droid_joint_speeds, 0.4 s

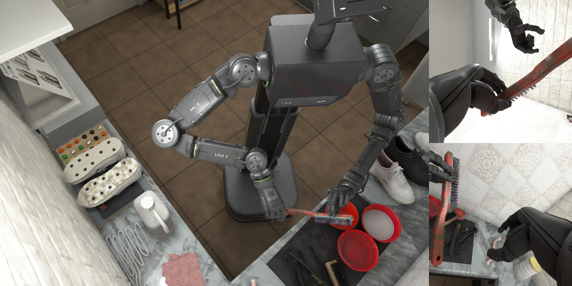R joints 38 57 -67 136 8 -60 70, 443 -114 295, 28 18 -94, 91 26 33, 23, tips 13 14 104, 13 63 105, 5 37 62, -8 34 56, -18 33 50. L joints 3 36 -43 101 22 41 -36, 461 66 297, 92 -38 0, 23 56 -80, 14, tips 14 -25 105, 20 -51 105, 6 -52 105, -9 -36 47, -18 -35 43. Torso joints 862. Base. Camera 712 -342 1271, -49 3 -87, 7 100 0

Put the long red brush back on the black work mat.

[-0.05, -0.19, 0.16, -0.12, 0.28, -0.16, 0.41, 0.74, -0.002, 0.000, 0.000, 0.000, 0.000, 0.000, -0.002, -0.002, 0.001, 0.001, 0.000, 0.002, 0.002, 0.000, -0.002, -0.28, -0.51, 0.20, -0.11, 0.13, 0.16, -0.59, 1.00, 0.003, 0.000, 0.000, 0.000, 0.000, 0.000, 0.000, 0.000, 0.000, 0.000, 0.000, 0.000, 0.000, 0.000, 0.000, -0.003, 0.000, 0.000, 0.000]
